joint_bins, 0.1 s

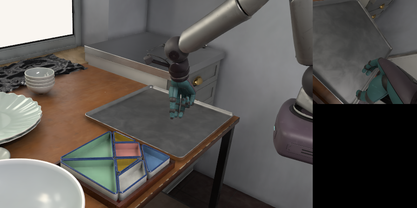R joints -44 39 -38 103 8 53 94, 472 76 935, -10 33 -94, -1 -94 -33, 50, tips 15 14 124, 23 79 126, 6 79 125, -10 40 66, -21 39 59. Torso joints 713. Base. Camera 166 1032 1435, 33 -84 -42, -91 -40 8

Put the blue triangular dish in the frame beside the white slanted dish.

137 124 128 130 124 123 113 132 128 128 128 128 128 128 128 128 128 128 128 128 128 128 128 128 128 128 128
